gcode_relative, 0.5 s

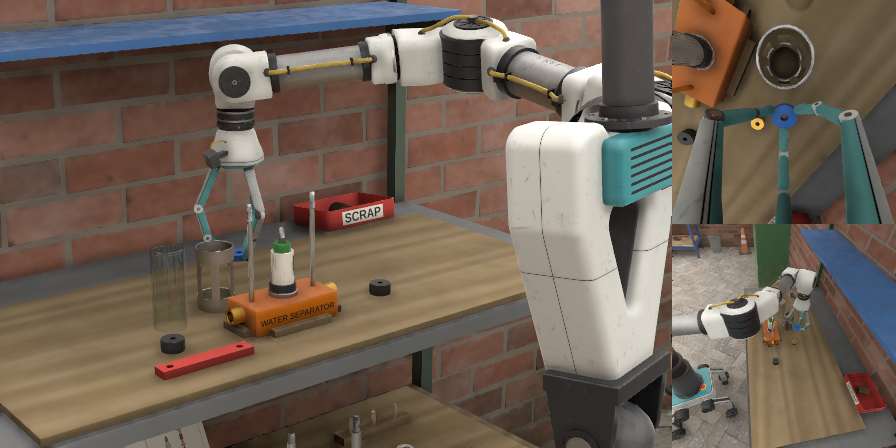R 732 -155 80, 0 0 -100, 98 -22 0, 34, tips 0 -23 198, 21 12 199, -21 11 199. Base. Camera -491 1066 637, 61 -74 -29, -77 -64 -1

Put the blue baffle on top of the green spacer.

G91 G1 X-84.3 Y30.8 Z74.2 A0.0 B0.0 C0.0 S19.3
M100 (middle) 1.0 0.1 -0.4
